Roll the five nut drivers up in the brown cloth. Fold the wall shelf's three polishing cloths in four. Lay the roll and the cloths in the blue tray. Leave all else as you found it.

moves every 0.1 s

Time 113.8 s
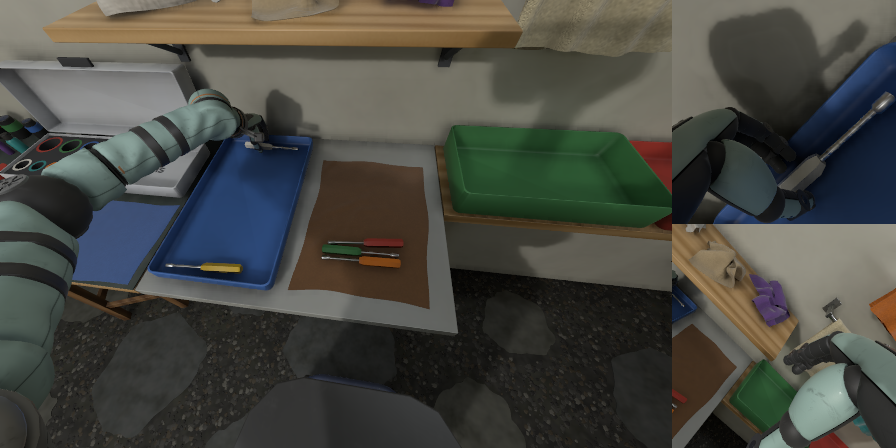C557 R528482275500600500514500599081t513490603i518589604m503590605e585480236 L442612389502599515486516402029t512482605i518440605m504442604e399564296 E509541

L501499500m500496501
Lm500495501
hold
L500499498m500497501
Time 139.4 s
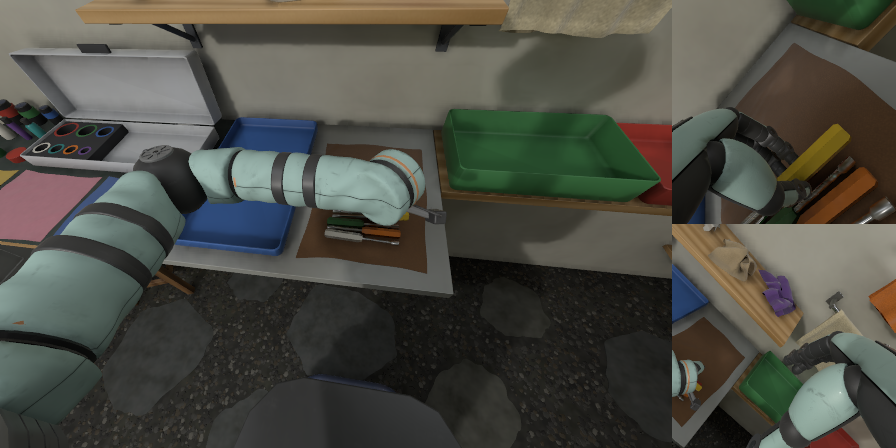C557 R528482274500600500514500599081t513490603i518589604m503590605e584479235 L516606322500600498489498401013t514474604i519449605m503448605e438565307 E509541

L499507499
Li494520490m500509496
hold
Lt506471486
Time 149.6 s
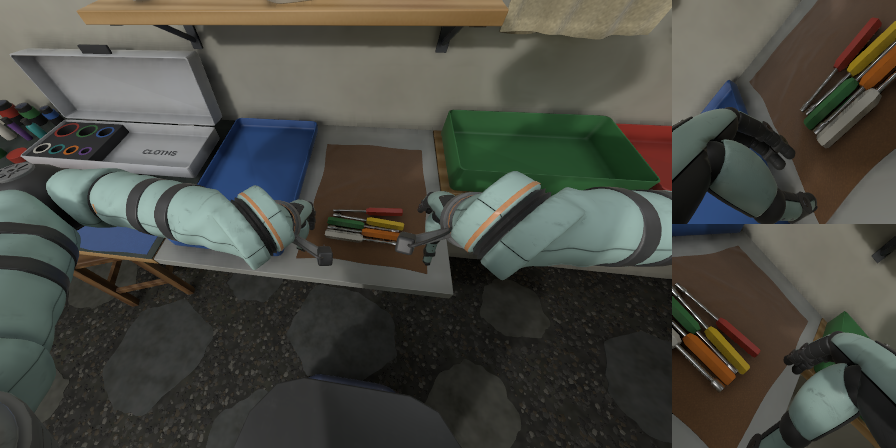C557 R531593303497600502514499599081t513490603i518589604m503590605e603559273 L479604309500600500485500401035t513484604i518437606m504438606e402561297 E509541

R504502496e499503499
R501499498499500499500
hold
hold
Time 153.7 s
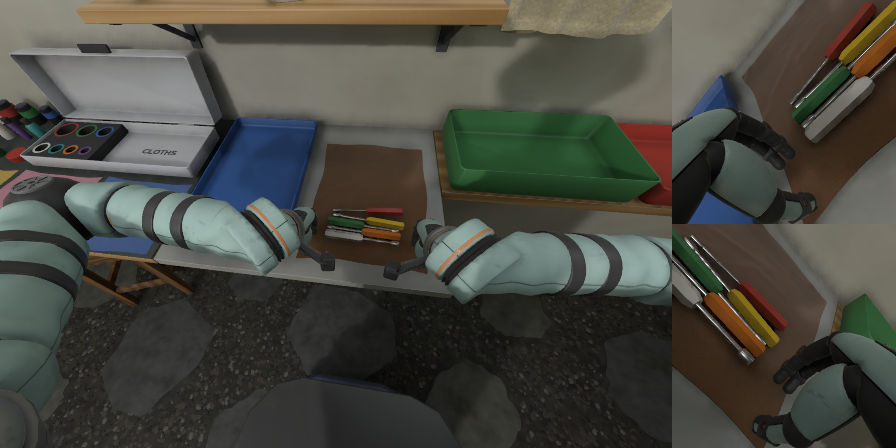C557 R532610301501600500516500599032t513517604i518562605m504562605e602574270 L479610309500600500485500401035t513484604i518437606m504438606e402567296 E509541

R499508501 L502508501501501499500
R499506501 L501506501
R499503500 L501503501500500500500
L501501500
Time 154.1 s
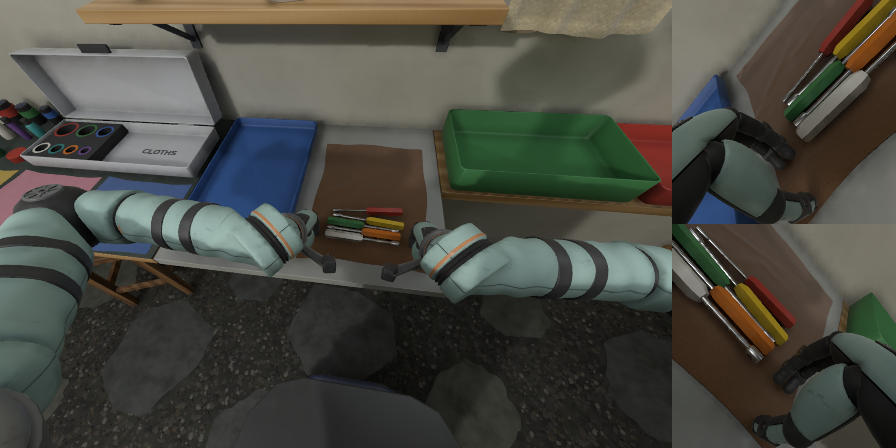C557 R531614302501600500515500599032t513517604i518562605m504562605e602576269 L480614311500600500484500401035t513484604i518437606m504438606e402569296 E509541

R500499499
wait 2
Lt500499500i500501500
R500499499
R500500499 L500499499
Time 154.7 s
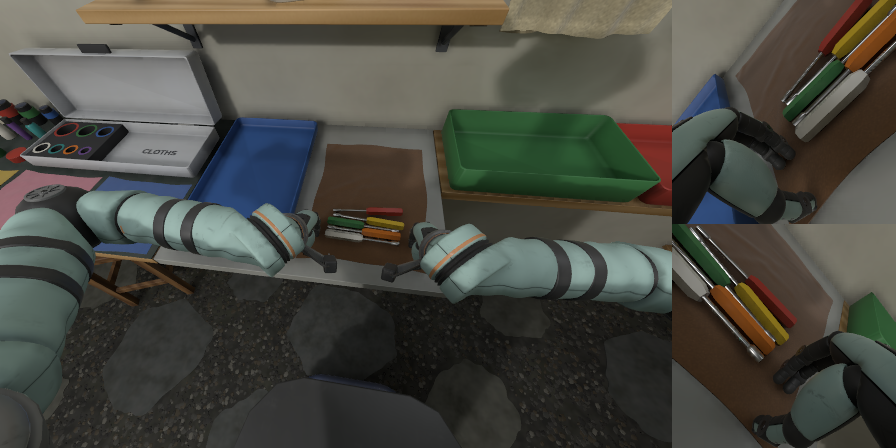C557 R531614302501600500515500599032t513517604i518562605m504562605e602577269 L480614311500600500484500401034t513484604i518438606m504438606e402570296 E509541

R500501499 L500500499
R500501499 L500500499
R500500499
L500499499
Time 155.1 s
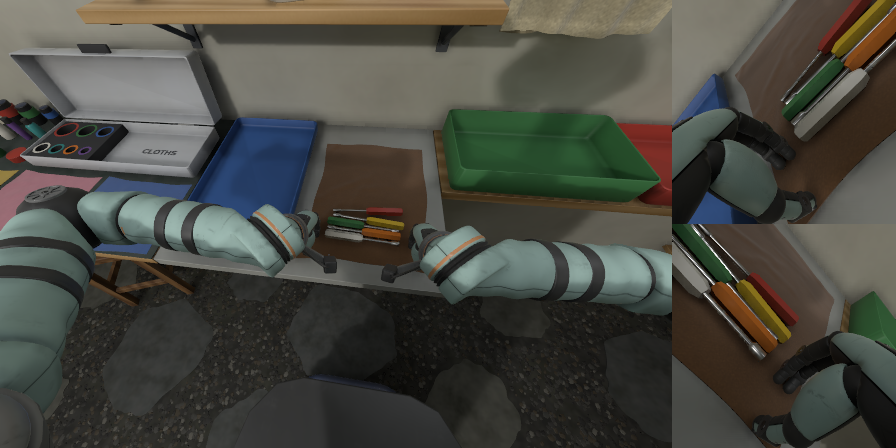C557 R532615302501600500515500599032t513517604i518562605m504562605e602577268 L480615311500600500484500401033t513484604i518438606m504438606e402570295 E509541

R499500499 L500500499
R499501499
R500501499
L500500499
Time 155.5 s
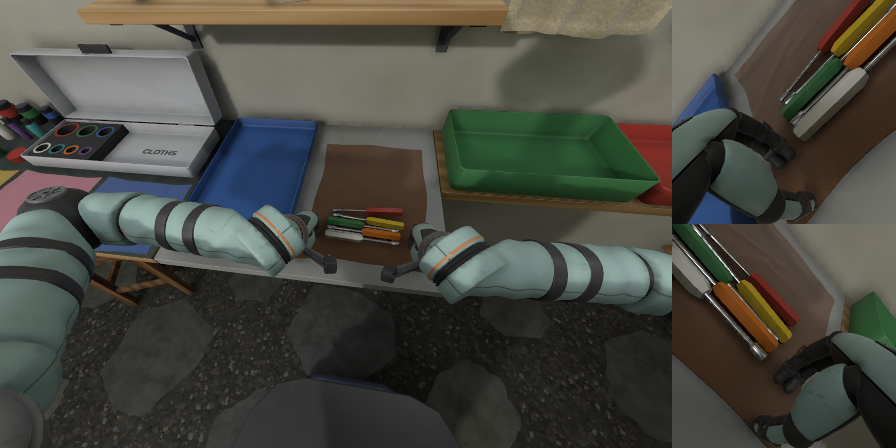C557 R532615303501600500515500599032t512517604i518562605m504562605e602578269 L480615311500600500484500401033t513483604i518438606m504438606e402570296 E509541

hold
Li500500499
hold
Rt500499501
Rt500502500i500498500m500498500 Lt500497500i500503500m500503500
R500501500t500504500i500496500m500496500 L500500500t500495500i500504500m500505500
R500501501t500505500i500496500m500496500 L500500501m500505500
R500501502i500496500m500496500 L501500502t500495500i500504500m500505500
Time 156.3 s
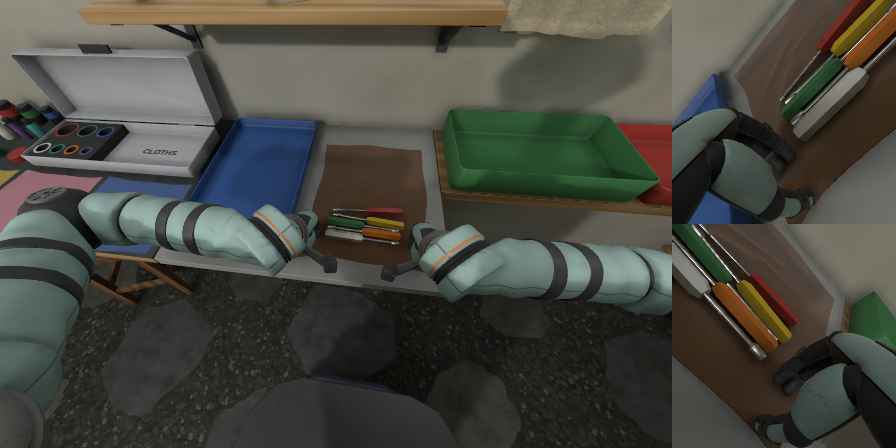C557 R532615303501600500515500599028t512519604i518559605m504559605e602578269 L480615311500600500484500401026t513480604i518441605m504442605e402570296 E509541

R501501502t500504500i500496500m500496500 L501500502t500496500i500504500m500505500
R501500502t500505500i500496500m500496500 L500500502t500496500i500504500m500505500
Ri500495500m500496500 L500500502t500496500i500504500m500505500
R500501502t500505500i500495500m500496500 L501500502t500496500i500504500m500505500
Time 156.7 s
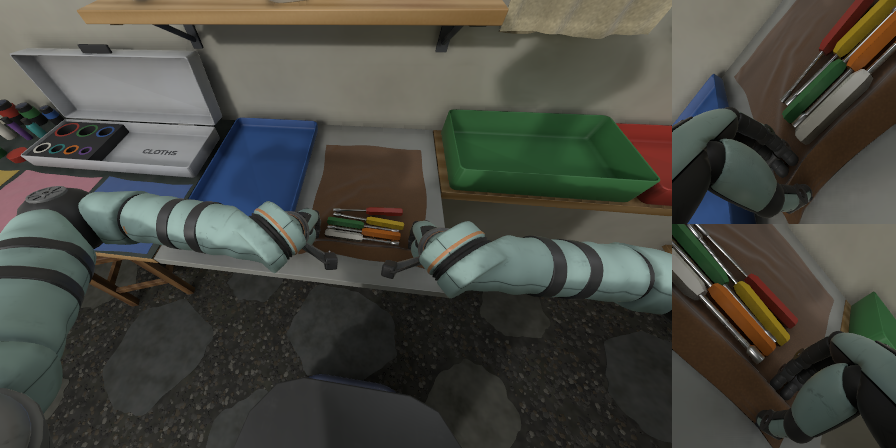C557 R532615304500600500515500599020t512522605i518555605m504555605e602577269 L480615312500600500484500401018t513477605i518445605m504447605e402570296 E509541

R500501502t500505500i500495500m500496500 L501500502t500495500i500504500m500505500
R501500502i500495500m500496500 L500500502t500495500i500504500m500505500
R501500502t501505500i500495500m500496500 L500500502t500495500i500504500m500505500
R500500502t500505500i500495500m500496500 L500500502t500495500i500504500m500505500
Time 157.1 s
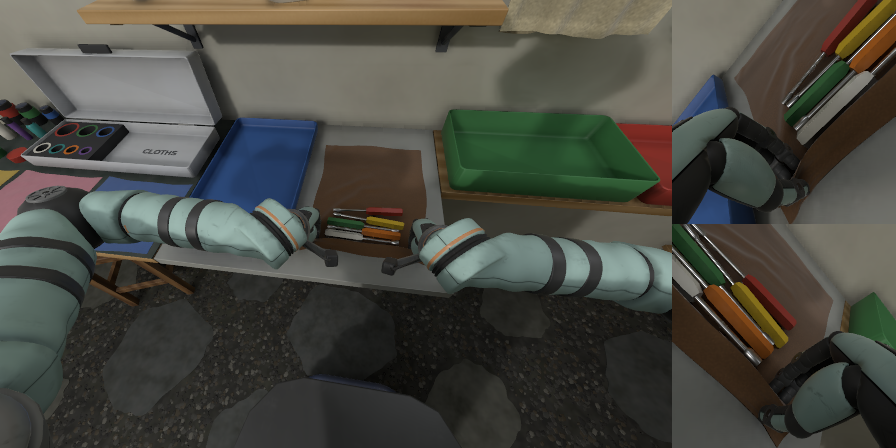C557 R532615305501600500515500599009t512527605i518549606m504549605e602577269 L481615313500600500484500401007t513471605i518451605m504453605e402570296 E509541

R500501501t500505500i500494500m500496500 L500500502t500495500i500504500m500505500
Rt500505500i500494500m500495500 Lt500495500i500505500m500505500
Rt500505500i500494499m500495500 Lt500494500i500505500m500505500
Rt500506500i500494498m500495500 Lt500493500i500506500m500505500
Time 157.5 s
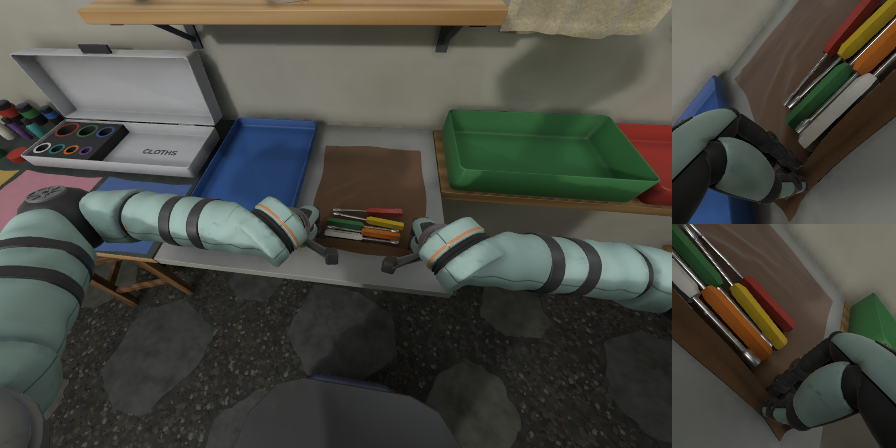C557 R532615306501600500515500599000t513531605i518544606m504544605e602577269 L481615314500600500484500401000t513468606i518455606m504458606e402570296 E509541

R500501500t500503500i500494498m500495500 Lt500496499i500507498
R500501500t500503499i500497499 Lt500493498i499504499m500503498
Rt501515494i498490496m500495497 Lt501479494i498511496m500508496
Rt503526489i497483493m501492495 L500501499t503468487i497517492m501511494
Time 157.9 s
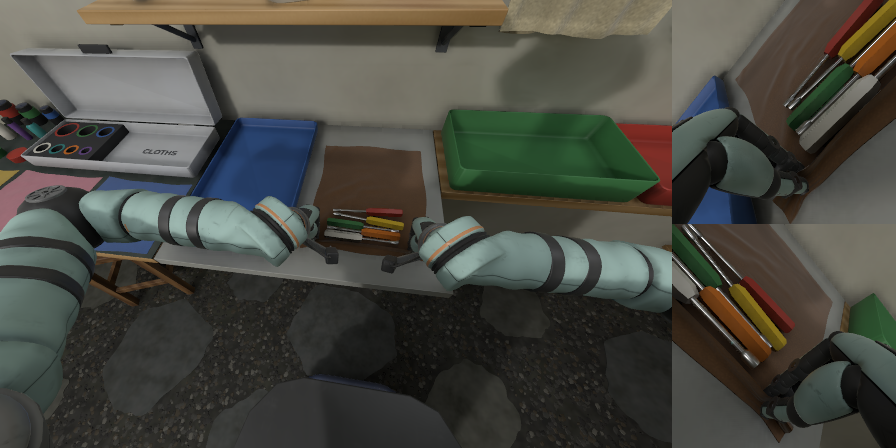C557 R532615306501600500515500599000t512531605i518543606m503542606e602577269 L481615314500600500484500401000t513469606i518457606m503459606e402570296 E509541

Rt504534483i497478489m501490494 Lt504461481i497523488m502513492
hold
Rm500490494 Lm503512493
R501500499
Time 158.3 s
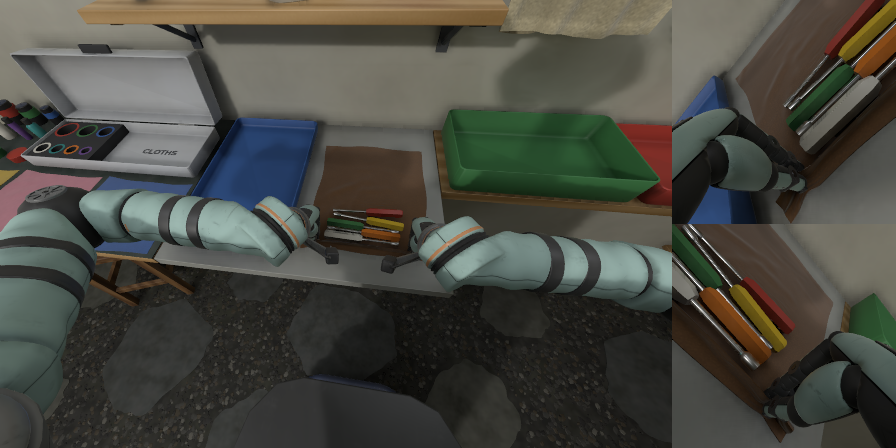C557 R532615306500600500515500599000t511533605i518540605m503541606e602577269 L481615314500600500484500401000t513467606i518457606m502460606e402570296 E509541

hold
hold
hold
R501499499 L499499499
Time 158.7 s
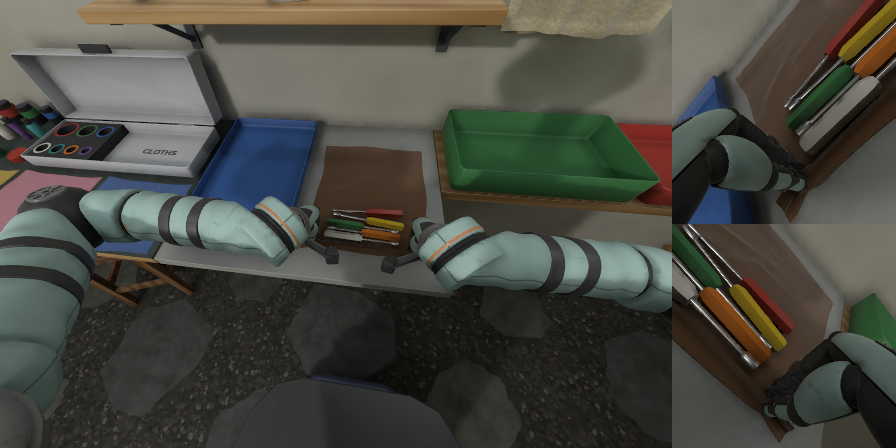C557 R532615306500600500515500599000t512533605i518541605m505542606e602577269 L481615314500600500484500401000t513467606i518457606m502460606e402570296 E509541

R501496499 L499497499
R501493500 L500494499
R501491499 L500491499t504463482
R501490499 L499489499
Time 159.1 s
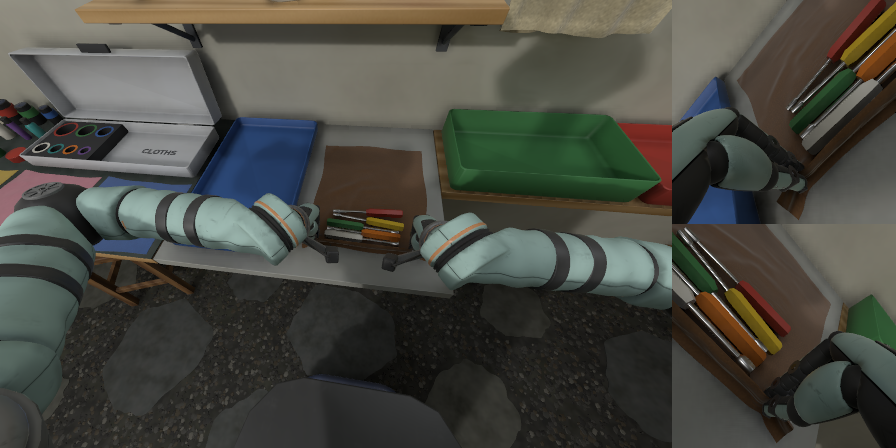C557 R532613306500600500515500599000t512533605i518541605m505542606e602576269 L481613314500600500484500401000t513467606i518457606m502460606e402568296 E509541

R501489500 L499489499
R501489500 L499489500500499500500
R501489500 L500489501
R501489502498500500500 L500489502499500501500
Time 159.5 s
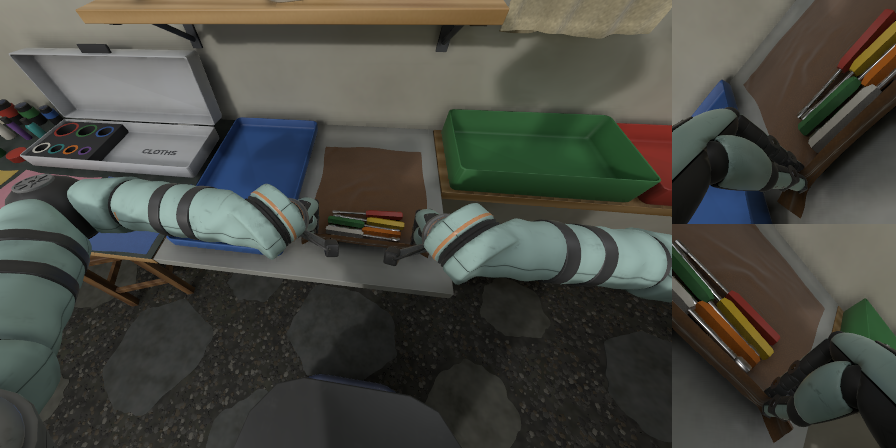C557 R532609306501600500515500599000t512533605i518541605m505542606e602573270 L481609314500600500485500401000t513467606i518457606m502460606e402565297 E509541

R501489502497500501500 L500489502497500501500
R501490503497500501500 L500489503496500501500
R501490505496500500500 L500490505496500501500
R502490506496500500500 L500490507497500501500
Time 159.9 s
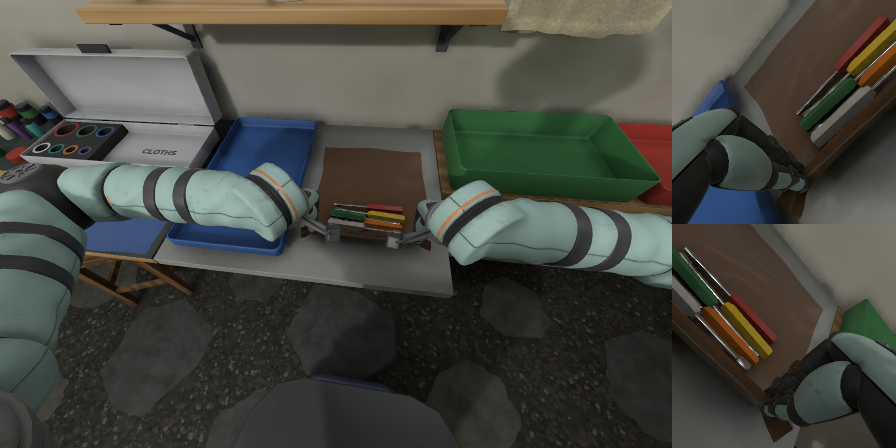C557 R532605308500600495515505599000t512533605i518541605m505542606e602569272 L481605316499600495485495401000t513467606i518457606m502460606e403562298 E509541

R502490506497500501500 L500491507497500501500
R502491507496500501500 L501492507496500500500
R502493507496500501500 L501493507496500500500
R502494507496500500500 L500494508496500501500
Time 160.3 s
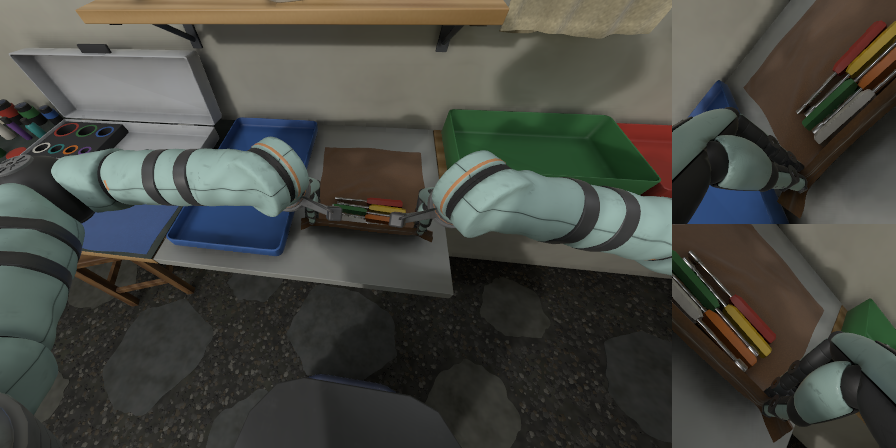C557 R533602311498599489515511598000t512533605i518541605m505542606e602566273 L482602319498599489485489402000t513467606i518457606m502460606e404559299 E509541

R502495508495500500500 L500495508495500501500
R502495509495500501500 L501495509495500501500
R502495509495500501500 L501495509496500501500
R502496508495500501500 L501496509496500500500
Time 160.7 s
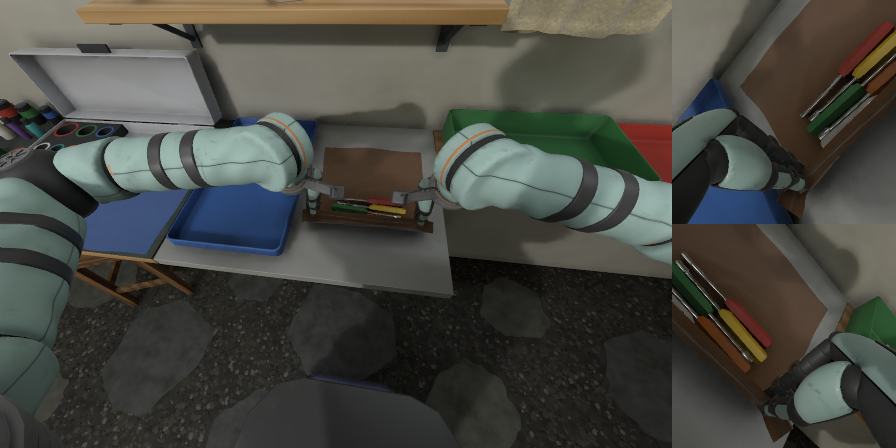C557 R533600315497598481515519597000t512533605i518541605m505542606e600564274 L482601323497598482485481403000t513467606i518457606m502460606e405558300 E509541

R502497507496500501500 L500497508496500500500
R502498506497500500500 L500497506497500501500
R501498505498500500500 L500498504498500501500
R501498502
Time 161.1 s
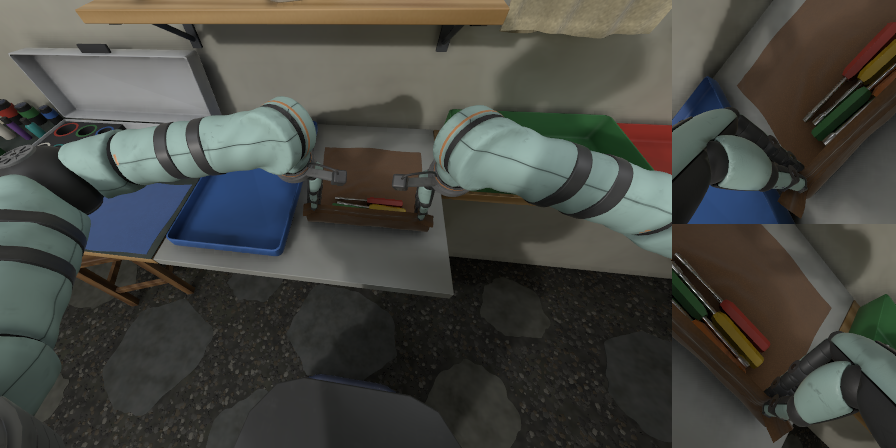C557 R534600318497597476515524596000t512533605i518541605m505542606e599564275 L483600325496597477485476404000t513467606i518457606m502460606e407557300 E509541

L500498500
hold
hold
R501499501498500500500 L499499502498500500500
